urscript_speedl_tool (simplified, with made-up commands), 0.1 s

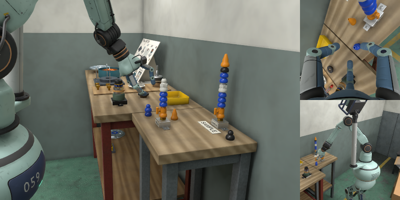R -18 238 991, 54 82 18, -78 57 -25, 59, tips 0 -37 146, 33 19 147, -32 19 146. Base. Camera 1162, 0 28 96, 100 -1 0

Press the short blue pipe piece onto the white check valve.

speedl(in_tool([-0.022, 0.051, 0.078, 0.06, -0.12, -0.20]), a=5)
rq_move(149)
set_thumb([0.000, 0.000, 0.000])
set_index([0.000, 0.000, 0.000])
set_middle([0.000, 0.000, 0.000])
set_base([0.000, 0.000, 0.00])
